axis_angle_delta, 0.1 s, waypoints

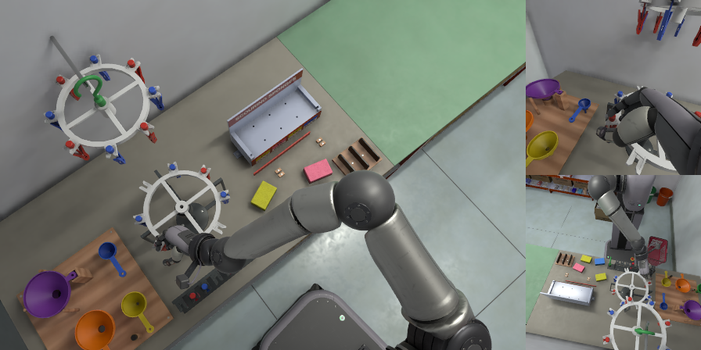R 549 105 186, 13 64 -75, 98 -20 0, 12, tips 13 22 105, 13 57 105, 6 37 62, -8 34 55. Base. Camera 331 9 1092, 21 -20 -96, -70 -72 0

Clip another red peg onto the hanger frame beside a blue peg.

position: -5.4 0.9 -2.4; rotation: -0.04 0.01 -1.00 15.8; gripper: 1.2; thumb: 0.0 0.0 0.0; index: 0.0 0.0 0.0; middle: 0.0 0.0 0.0; ring: 0.0 0.0 -0.1
base: 0.0 0.0 0.0
